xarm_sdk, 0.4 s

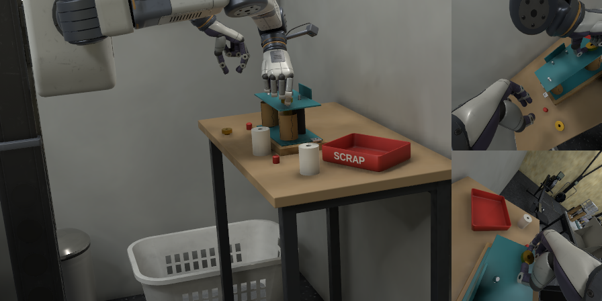R 545 -52 117, 0 0 -100, -21 -98 0, 13, tips 18 27 106, 17 66 108, 6 45 63, -10 42 56, -22 42 51. L 470 185 181, 0 0 -100, -100 1 0, 21, tips 14 -29 124, 23 -65 125, 6 -65 125, -10 -40 66, -22 -39 60. Base. Camera -4 -1795 540, 21 94 -28, 97 -24 -8
right.set_servo_cartesian([544.5, -51.9, 117.0, -179.9, -0.1, -12.0])
right.set_gripper_position(118)
right.move_thumb(17.6, 27.2, 106.3)
right.move_index(17.3, 65.8, 107.9)
right.move_middle(6.4, 45.2, 62.7)
right.move_ring(-10.1, 42.1, 56.2)
right.move_little(-22.0, 41.9, 50.7)
left.set_servo_cartesian([470.3, 185.1, 181.4, -179.7, -0.1, -90.7])
left.set_gripper_position(190)
left.move_thumb(14.5, -29.0, 124.0)
left.move_index(23.2, -65.4, 125.3)
left.move_middle(6.4, -65.5, 125.2)
left.move_ring(-10.0, -40.1, 65.9)
left.move_little(-21.6, -39.1, 60.0)
base.move(0.0, 0.0, 0.0)

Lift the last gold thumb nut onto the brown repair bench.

right.set_servo_cartesian([545.9, -53.9, 116.2, -180.1, -0.2, 39.9])
right.set_gripper_position(0)
right.move_thumb(17.2, 31.1, 104.1)
right.move_index(18.4, 59.0, 105.4)
right.move_middle(6.4, 45.2, 62.6)
right.move_ring(-10.6, 41.6, 56.9)
right.move_little(-21.6, 41.9, 50.5)
left.set_servo_cartesian([470.5, 184.8, 181.2, -179.7, 0.0, -90.6])
left.set_gripper_position(192)
left.move_thumb(14.6, -28.7, 124.1)
left.move_index(23.2, -65.6, 125.4)
left.move_middle(6.4, -65.7, 125.2)
left.move_little(-21.4, -39.1, 60.1)
base.move(-0.1, 0.0, 0.0)
